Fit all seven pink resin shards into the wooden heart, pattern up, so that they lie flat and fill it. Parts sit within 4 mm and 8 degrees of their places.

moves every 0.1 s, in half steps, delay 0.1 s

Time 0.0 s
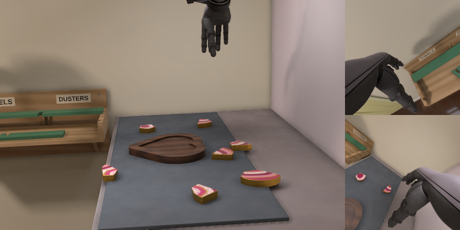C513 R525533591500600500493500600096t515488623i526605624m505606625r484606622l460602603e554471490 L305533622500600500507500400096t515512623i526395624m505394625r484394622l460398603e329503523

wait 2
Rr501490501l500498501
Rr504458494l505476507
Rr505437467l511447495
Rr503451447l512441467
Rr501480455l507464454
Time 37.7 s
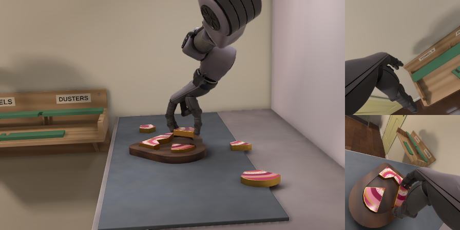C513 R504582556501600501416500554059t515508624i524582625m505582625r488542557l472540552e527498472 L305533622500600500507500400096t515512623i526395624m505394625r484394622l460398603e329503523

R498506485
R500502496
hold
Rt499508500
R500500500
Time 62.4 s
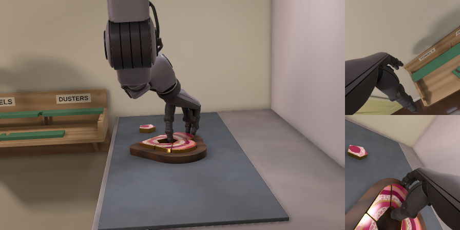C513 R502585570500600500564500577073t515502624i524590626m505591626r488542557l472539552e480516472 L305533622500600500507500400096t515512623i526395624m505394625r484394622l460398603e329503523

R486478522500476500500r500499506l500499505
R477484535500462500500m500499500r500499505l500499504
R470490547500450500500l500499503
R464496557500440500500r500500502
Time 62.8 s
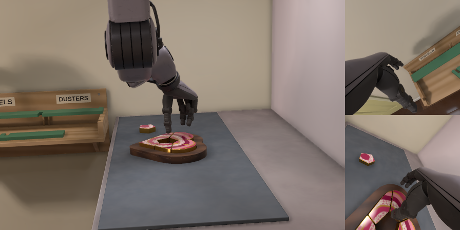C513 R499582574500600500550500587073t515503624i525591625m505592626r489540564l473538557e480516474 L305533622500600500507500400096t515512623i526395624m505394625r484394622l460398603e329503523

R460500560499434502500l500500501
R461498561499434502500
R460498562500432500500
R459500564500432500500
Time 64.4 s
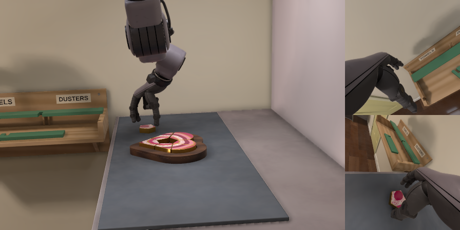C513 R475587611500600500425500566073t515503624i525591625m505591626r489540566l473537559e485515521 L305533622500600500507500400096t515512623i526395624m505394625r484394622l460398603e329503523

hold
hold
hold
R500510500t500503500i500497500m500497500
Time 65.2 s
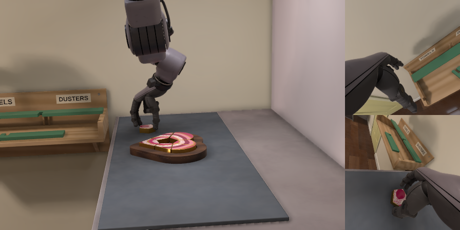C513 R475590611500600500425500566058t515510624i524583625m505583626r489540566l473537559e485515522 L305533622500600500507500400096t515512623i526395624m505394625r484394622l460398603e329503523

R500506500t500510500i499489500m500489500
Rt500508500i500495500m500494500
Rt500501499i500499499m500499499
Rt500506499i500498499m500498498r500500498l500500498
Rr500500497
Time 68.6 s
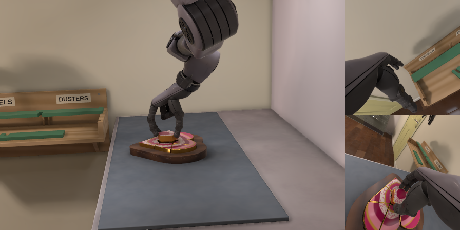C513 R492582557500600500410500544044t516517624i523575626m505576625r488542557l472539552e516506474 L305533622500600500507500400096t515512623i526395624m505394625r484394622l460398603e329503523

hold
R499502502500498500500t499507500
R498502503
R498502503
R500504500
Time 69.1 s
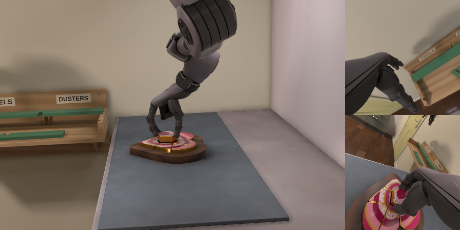C513 R492583558500600500410500543044t515517625i523575626m505576625r488542557l472539552e515507475 L305533622500600500507500400096t515512623i526395624m505394625r484394622l460398603e329503523

R500506500
R500508500
R500508500
R500508500
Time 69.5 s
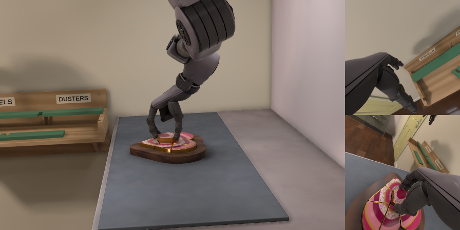C513 R492584558500600500410500543044t515516625i523575625m505576625r488542557l472539552e515507475 L305533622500600500507500400096t515512623i526395624m505394625r484394622l460398603e329503523

R500508500
hold
hold
Rt501506499i500498499m500498500
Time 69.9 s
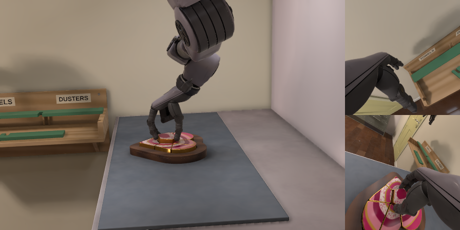C513 R492585558500600500410500543044t515516625i523574625m505575625r488542557l472539552e514508475 L305533622500600500507500400096t515512623i526395624m505394625r484394622l460398603e329503523

R500502500t500502500i500499500m500499500
Rt500499500i500501500m500501500
hold
Ri500501500m500501500
R500500500t500499500i500501500m500501500
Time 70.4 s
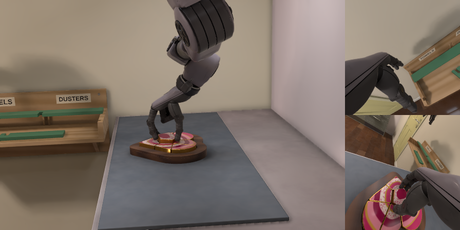C513 R492585558500600500410500543047t515514625i523576625m505576625r488542557l472539552e514508475 L305533622500600500507500400096t515512623i526395624m505394625r484394622l460398603e329503523

Rt500497500i500504500m500503500
Rm500503500
Rt500499500i500503500r500499503l500499502
Rr500499505l500499504
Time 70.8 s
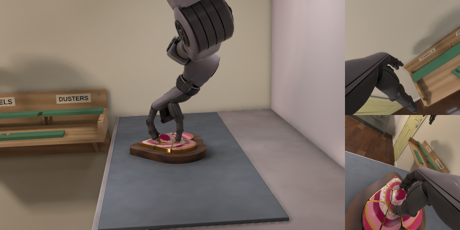C513 R492585558500600500410500543052t515512625i523579625m505579625r488542558l473539553e514508475 L305533622500600500507500400096t515512623i526395624m505394625r484394622l460398603e329503523

R499500497t500501499r500499506l500499505
R500502496r500499505l500499504
R500502496t500501500l500499503
R500502496l500500502
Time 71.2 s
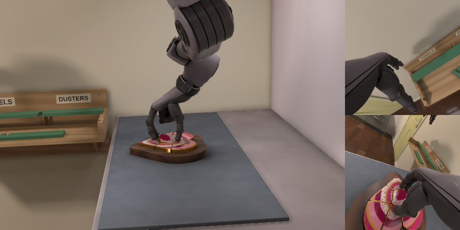C513 R492585557500600500410500543052t515513624i523580625m505580625r489540565l473537558e514508475 L305533622500600500507500400096t515512623i526395624m505394625r484394622l460398603e329503523

R500502496r500500501
R500502496
hold
hold
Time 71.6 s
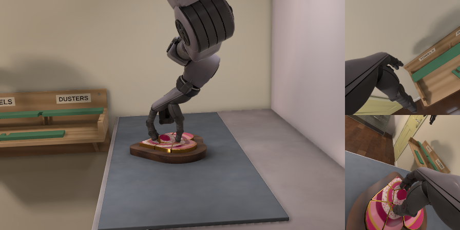C513 R492585557500600500410500543051t515514624i523580625m505580625r489540566l473538559e514507474 L305533622500600500507500400096t515512623i526395624m505394625r484394622l460398603e329503523

R501502498
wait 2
Rt501499500
R499500497
R498494499
R499486502m500500501
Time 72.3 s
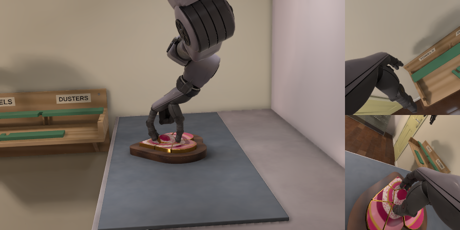C513 R492585556500600499410500543051t515513624i523580625m505580625r489540566l473538559e515507474 L305533622500600500507500400096t515512623i526395624m505394625r484394622l460398603e329503523

R501480503
R502482501
R509488496t499500500
R520494491
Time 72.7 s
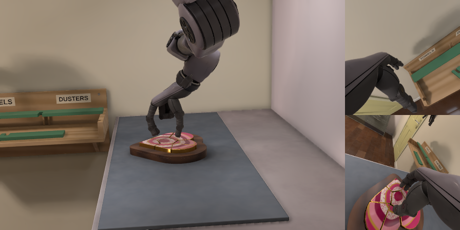C513 R492582557500600500410500543052t516513624i523580625m505580626r489540566l473538559e517506473 L305533622500600500507500400096t515512623i526395624m505394625r484394622l460398603e329503523

R520502491
R515506495
hold
R503502499
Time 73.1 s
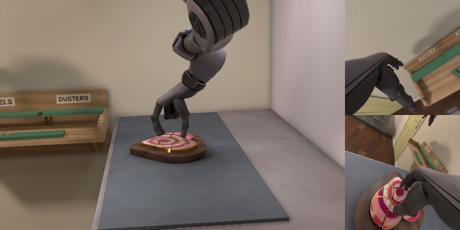C513 R496582555500600500410500543052t515513624i523580625m505580626r489540566l473538559e521503473 L305533622500600500507500400096t515512623i526395624m505394625r484394622l460398603e329503523

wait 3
R500502500
R500506500
R500510500
R499510502
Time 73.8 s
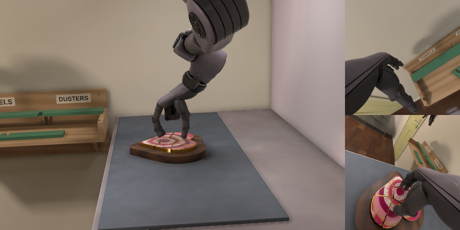C513 R496583555500600500410500543052t515513624i523580625m505580626r489540566l473538559e520504473 L305533622500600500507500400096t515512623i526395624m505394625r484394622l460398603e329503523

R500508500
R500508500
R498508499
R498506499
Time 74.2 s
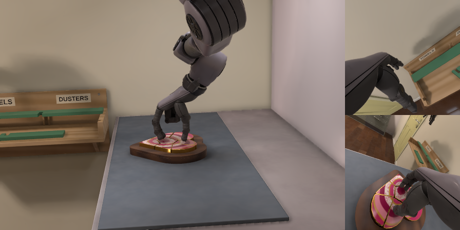C513 R496585555500600500410500543052t515513624i523580625m505580626r489540566l473538559e519505474 L305533622500600500507500400096t515512623i526395624m505394625r484394622l460398603e329503523

hold
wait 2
R500502500m500500499
hold
Ri500501500m500501500
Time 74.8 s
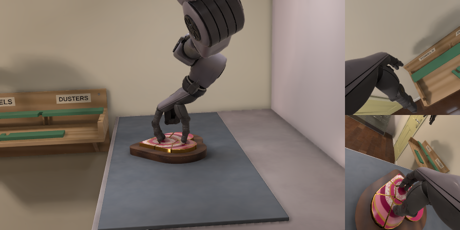C513 R496585555500600500410500543051t515513624i523580625m505580625r489540566l473538559e519505474 L305533622500600500507500400096t515512623i526395624m505394625r484394622l460398603e329503523

R500492500t500496500i500504500m500504500
R500478500500498500500t500491500i501508500m500508500
R502468501500496500500t500489500i501510500m500510500
R501464506500492500500t500489500i501510500m500511500
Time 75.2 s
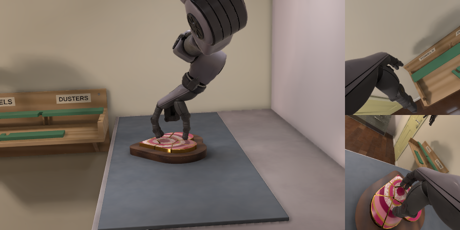C513 R496581555500600499409500542067t515505625i524588625m505588625r489540566l473538559e521503473 L305533622500600500507500400096t515512623i526395624m505394625r484394622l460398603e329503523

R501458513500484500500t500491500i501509500m500509500
R502448523502476501500
R507440538500470500500
R511436550500464500500
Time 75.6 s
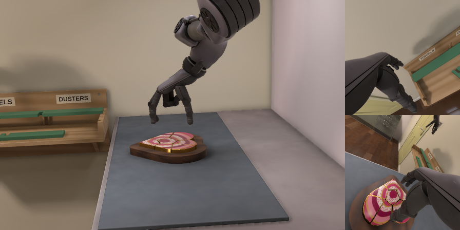C513 R496572559500600500404500529085t514497625i525596625m505596625r489540566l473538559e526501476 L305533622500600500507500400096t515512623i526395624m505394625r484394622l460398603e329503523

R511436564500462500500
R512438571500462500500
R512444571499464502500
R513452570497468501500
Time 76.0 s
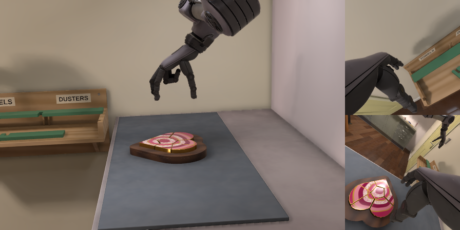C513 R499557575500600500400500497085t514496625i525597625m505597625r489540566l473538559e528502498 L305533622500600500507500400096t515512623i526395624m505394625r484394622l460398603e329503523

R511464557498476499500
R506476539500484500500
R504488519500492500500
hold
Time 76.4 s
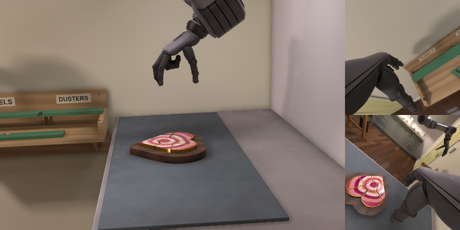C513 R501551584499600500401499484085t514496625i525597625m505597625r489540566l473538559e524503511 L305533622500600500507500400096t515512623i526395624m505394625r484394622l460398603e329503523

R499500502
hold
hold
hold
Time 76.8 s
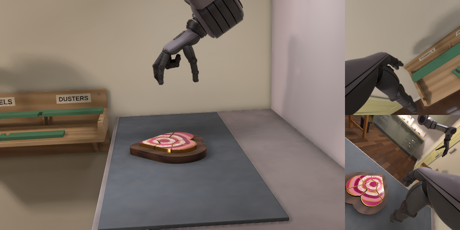C513 R501551584500600500401500484085t514496625i525597625m505597625r489540566l473538559e524504511 L305533622500600500507500400096t515512623i526395624m505394625r484394622l460398603e329503523

hold
hold
hold
hold
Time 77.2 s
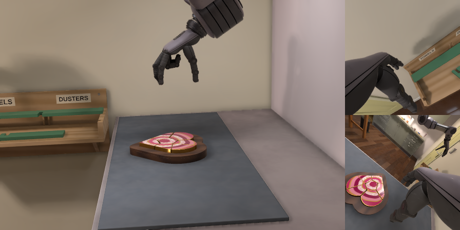C513 R501551584500600500401500484085t514496625i525597625m505597625r489540566l473538559e524504511 L305533622500600500507500400096t515512623i526395624m505394625r484394622l460398603e329503523

hold
hold
hold
hold
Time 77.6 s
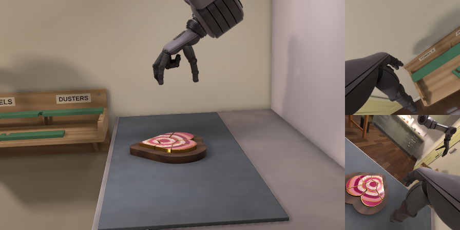C513 R501551584500600500401500484085t514496625i525597625m505597625r489540566l473538559e524504511 L305533622500600500507500400096t515512623i526395624m505394625r484394622l460398603e329503523

done
